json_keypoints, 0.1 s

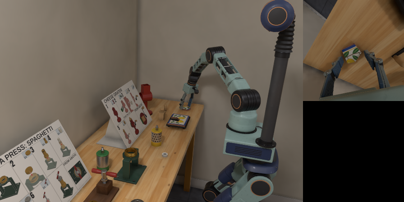R 426 -564 30, 20 -13 -97, 55 84 0, 75. Base. Camera 70 1398 782, 28 -90 -34, -95 -31 3
{"arm": {"points": [402.0, -548.0, 147.0, 399.9, -603.7, 30.6, 451.8, -524.4, 30.3]}, "base": [0.0, 0.0, 0.000]}

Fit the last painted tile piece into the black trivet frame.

{"arm": {"points": [401.9, -547.9, 145.9, 410.8, -586.9, 29.6, 440.9, -541.1, 29.4]}}
